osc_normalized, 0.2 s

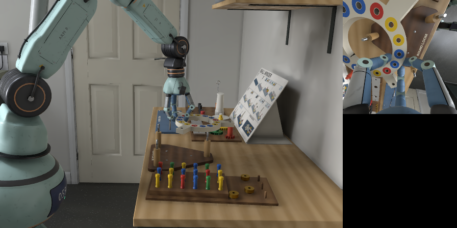R 404 250 149, 5 -2 -100, -95 32 -6, 21, tips 0 -28 147, 9 9 143, -12 10 143. Base. Camera 350 -990 485, 2 97 -25, 100 -2 2

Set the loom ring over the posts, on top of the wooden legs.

[-0.241, 0.019, -0.009, -0.005, -0.016, -0.067, 0.90, 0.000, 0.000, 0.000, 0.000, 0.000, 0.000, -0.006, -0.002, 0.003, 0.000, 0.000, 0.000]
